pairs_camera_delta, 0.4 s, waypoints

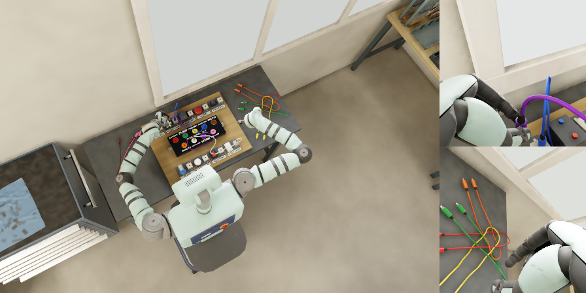R 206 -157 1806, 18 38 91, 20 -92 34, 11, tips 13 23 104, 13 55 105, 5 37 63. L -296 -165 1878, 53 3 85, 41 87 -28, 1, tips 13 -29 104, 14 -48 105, 5 -38 53. Base. Camera 2694, 7 -33 -94

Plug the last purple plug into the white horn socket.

R: position x=+4 y=-1 z=+3 rotation rx=+0.0 ry=-0.5 rz=-0.3 grip=+1 thumb thumb_x=+0 thumb_y=+0 thumb_z=+0 index index_x=+0 index_y=+0 index_z=+0 middle middle_x=+0 middle_y=+1 middle_z=-1 | L: position x=+4 y=-2 z=+1 rotation rx=-0.1 ry=-0.3 rz=+0.1 grip=-1 thumb thumb_x=+4 thumb_y=-21 thumb_z=-9 index index_x=+3 index_y=+20 index_z=-9 middle middle_x=+0 middle_y=+0 middle_z=+0 | base forward=+1 left=-81 turn_left=+0.0
